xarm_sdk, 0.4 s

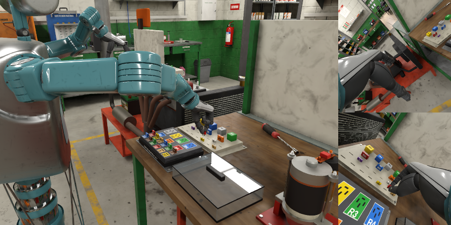R 598 -275 82, 9 0 -100, 100 -1 9, 0, tips 15 40 124, 16 55 125, 7 44 64. L 443 187 288, 0 0 -100, -100 0 0, 96, tips 15 12 123, 21 -106 124, 4 -106 125. Base. Camera 72 -958 480, 45 82 -36, 87 -49 -2
right.set_servo_cartesian([598.2, -275.1, 82.4, 175.0, 0.1, 89.5])
right.set_gripper_position(0)
right.move_thumb(15.0, 40.3, 123.8)
right.move_index(16.2, 55.4, 125.0)
right.move_middle(6.7, 43.8, 64.2)
left.set_servo_cartesian([442.8, 186.8, 288.1, 180.0, 0.0, -89.9])
left.set_gripper_position(850)
left.move_thumb(15.2, 12.0, 123.1)
left.move_index(21.2, -105.7, 124.2)
left.move_middle(4.1, -106.2, 125.3)
base.move(0.0, 0.0, 0.0)

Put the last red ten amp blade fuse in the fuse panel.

right.set_servo_cartesian([513.2, -250.3, 91.7, 175.2, -0.1, 87.1])
right.set_gripper_position(2)
right.move_thumb(17.0, 52.3, 119.8)
right.move_index(18.0, 44.1, 120.9)
right.move_middle(6.7, 44.8, 62.5)
left.set_servo_cartesian([442.6, 186.6, 288.1, 180.0, 0.0, -89.9])
base.move(-0.1, 0.2, 0.0)
